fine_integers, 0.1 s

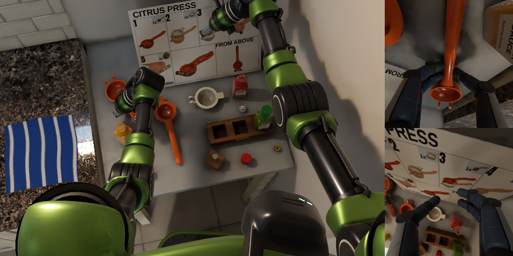R 761 34 244, 31 18 -93, 56 -83 2, 32, tips 0 -25 145, 12 24 147, -12 24 147. L 572 311 27, 20 14 -97, -61 79 -1, 12, tips 0 14 145, 12 -14 146, -12 -16 146. Base. Camera 50 69 1347, 33 2 -94, 5 -100 0
76140,3407,24392,-28735,-8884,-5407,3196,0,-2514,14544,1151,2393,14678,-1152,2393,14678,57220,31073,2695,-9435,27387,1016,1220,0,1422,14463,1152,-1449,14625,-1152,-1567,14645,0,0,0

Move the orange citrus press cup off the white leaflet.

76107,3398,24400,-28736,-8885,-5408,3158,0,-2497,14504,1151,2384,14613,-1151,2384,14613,57144,31112,2682,-9434,27381,1013,2,0,1322,14464,1152,-1348,14625,-1151,-1467,14645,17,-5,-2
